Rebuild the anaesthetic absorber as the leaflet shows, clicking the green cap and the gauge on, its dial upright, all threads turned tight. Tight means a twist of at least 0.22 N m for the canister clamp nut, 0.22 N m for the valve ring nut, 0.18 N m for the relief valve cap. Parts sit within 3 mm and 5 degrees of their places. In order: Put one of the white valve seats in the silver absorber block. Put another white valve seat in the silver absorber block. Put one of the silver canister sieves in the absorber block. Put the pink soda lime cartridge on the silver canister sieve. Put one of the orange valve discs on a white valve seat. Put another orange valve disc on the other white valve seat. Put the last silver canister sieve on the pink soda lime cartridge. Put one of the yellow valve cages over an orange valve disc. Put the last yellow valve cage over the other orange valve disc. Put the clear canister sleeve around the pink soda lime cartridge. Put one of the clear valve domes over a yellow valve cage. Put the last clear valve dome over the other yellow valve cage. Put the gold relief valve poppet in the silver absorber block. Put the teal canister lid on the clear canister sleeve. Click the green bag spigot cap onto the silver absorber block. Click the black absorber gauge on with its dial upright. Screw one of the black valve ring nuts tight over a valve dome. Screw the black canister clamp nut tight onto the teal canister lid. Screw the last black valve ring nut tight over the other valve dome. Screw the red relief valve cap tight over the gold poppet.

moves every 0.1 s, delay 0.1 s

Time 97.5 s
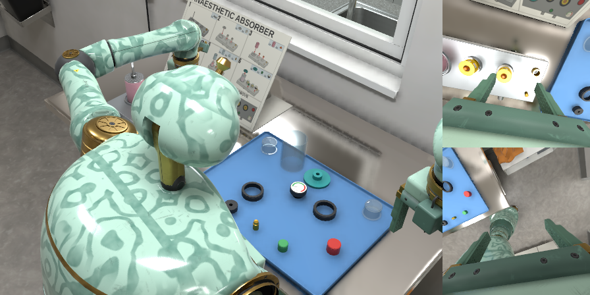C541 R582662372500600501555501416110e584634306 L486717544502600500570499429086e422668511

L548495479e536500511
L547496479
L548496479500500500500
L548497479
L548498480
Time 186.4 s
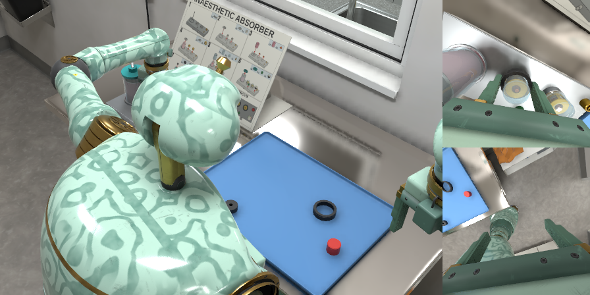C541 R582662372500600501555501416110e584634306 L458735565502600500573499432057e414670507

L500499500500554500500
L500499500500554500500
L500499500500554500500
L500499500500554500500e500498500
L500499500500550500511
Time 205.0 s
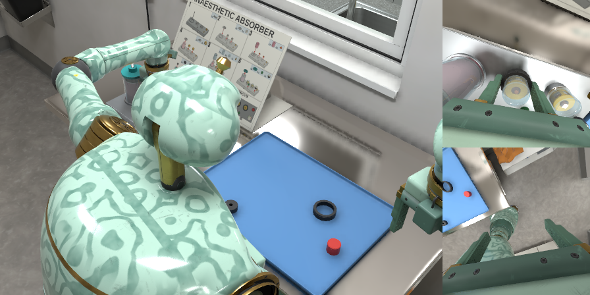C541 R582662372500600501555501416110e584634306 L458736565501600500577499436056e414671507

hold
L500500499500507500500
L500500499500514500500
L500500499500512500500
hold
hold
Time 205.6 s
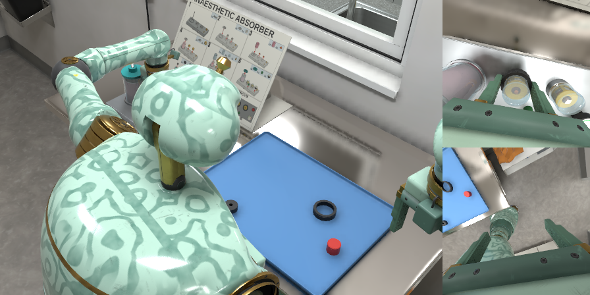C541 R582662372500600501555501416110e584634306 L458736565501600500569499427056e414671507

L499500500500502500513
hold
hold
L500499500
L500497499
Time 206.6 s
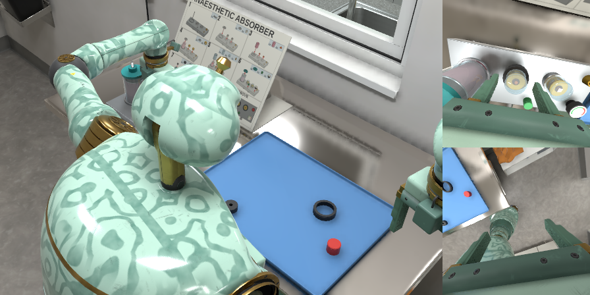C541 R582662372500600501555501416110e584634306 L458724564501600501567500426069e412667506

L522488462500494500500
L525500454499493500500
L526505453499492500500
L527507453499492500500
L526509452499493500500
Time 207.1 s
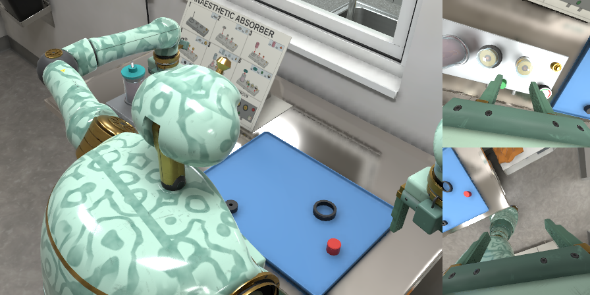C541 R582662372500600501555501416110e584634306 L470719543501600502576501435054e408664504

L526509452499493499500
L526509452499492499500
L527509452498492500500
L527510453498493500500
L527510453499493499500
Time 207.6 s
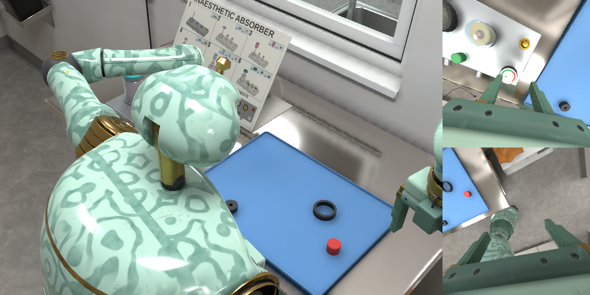C541 R582662372500600501555501416110e584634306 L484724518500600501584500446054e413669507

L526509453500493499500e524519509
L525509453499493500500e530519510
L526509453499493500500
L526510454499492500500
L525512455499492499500
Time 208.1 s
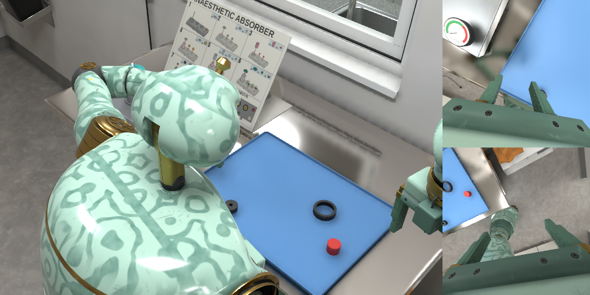C541 R582662372500600501555501416110e584634306 L499729492500600501591500458054e431681512

L524514457500493499500
L521515463500494500500
L514514475
L507512486499498499500
L502507494
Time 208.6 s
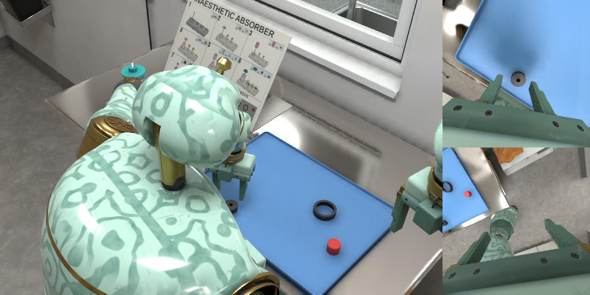C541 R582662372500600501555501416110e584634306 L510737473500600500595500468054e448690512

hold
hold
hold
L499508500
L499517500
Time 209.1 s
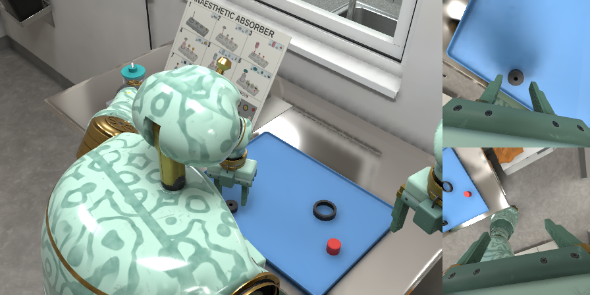C541 R582662372500600501555501416110e584634306 L510739473501600500595499469054e448691511

L499518500
L500513500
L500507500
hold
hold
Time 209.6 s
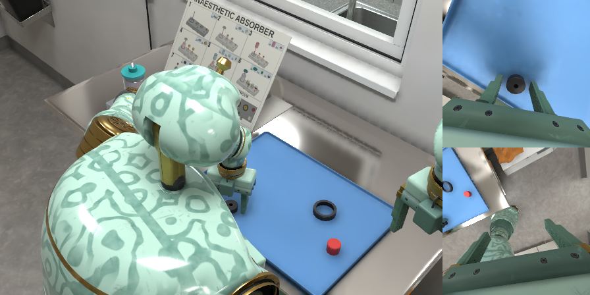C541 R582662372500600501555501416110e584634306 L510746473501600500595499469054e446694510

L500499500500501500469
hold
hold
hold
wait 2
L498492502
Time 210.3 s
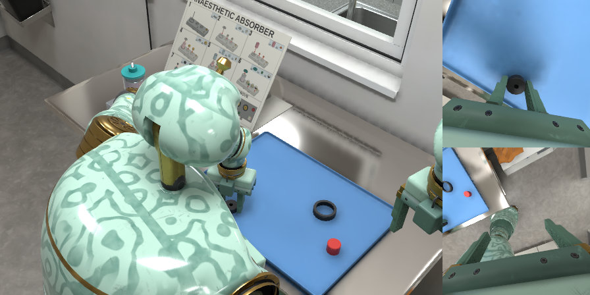C541 R582662372500600501555501416110e584634306 L510746473501600500595499468035e447694510

L496484505500499500500
L490477514500493500500
L484474523500488500500
L480476529500485500500
L478479532500483501500
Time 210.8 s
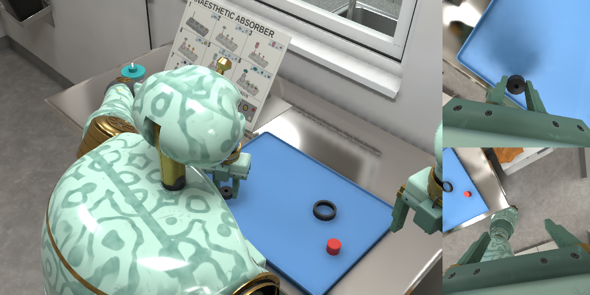C541 R582662372500600501555501416110e584634306 L505735481502600500598498480035e436683512

L477481533500482501500
L477483534500482500500
L476485535500482500500
L476486535500482501500
L476486535501482501500
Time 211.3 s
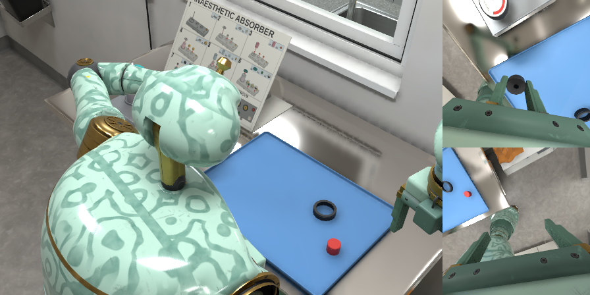C541 R582662372500600501555501416110e584634306 L492726499501600500599499514035e417671509

L476486534501482500500
L476486535500482500500
L476486535500482500500
L476487535501482500500
L476487535501482500500
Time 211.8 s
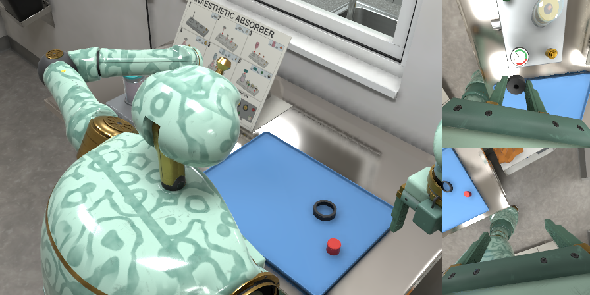C541 R582662372500600501555501416110e584634306 L479718519502600500588499547035e406662503

L476486535500482501500
L476486535500482501500
L476487534500482500500
L476487534501483500500
L476487535501483500500
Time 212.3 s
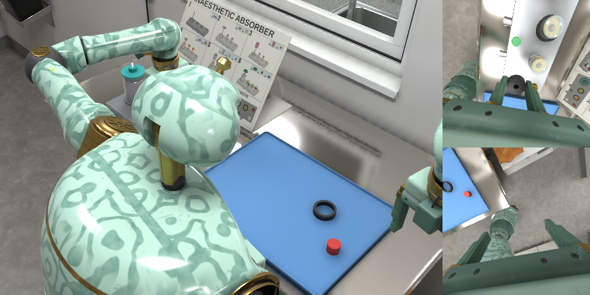C541 R582662372500600501555501416110e584634306 L465711538502600499567499574035e403659500

L477486535501482500500
L477486535501482501500
L476487535501482501500
L476488535501482501500
L476488536501482501500
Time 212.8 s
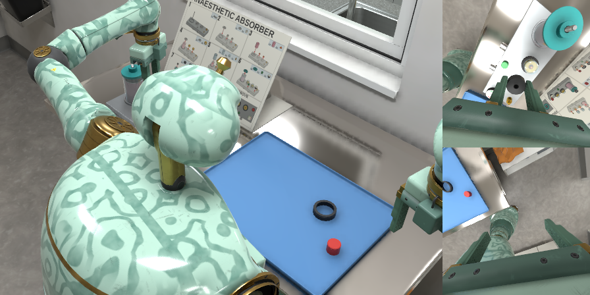C541 R582662372500600501555501416110e584634306 L452704558502600500538499593035e406661503

L477488537501482500500
L477490536501482500500
L479494532501484501500
L482498528501487502500
L488502518501492502500
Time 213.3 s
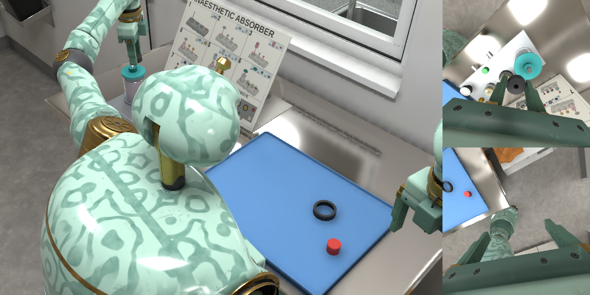C541 R582662372500600501555501416110e584634306 L440699576503600500506500600035e421666510

L495505509
L498503504
hold
hold
hold
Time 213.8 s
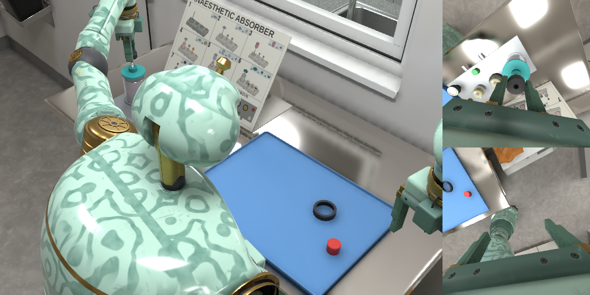C541 R582662372500600501555501416110e584634306 L437701580501600500502500600035e424667511

hold
hold
hold
L499499501
hold
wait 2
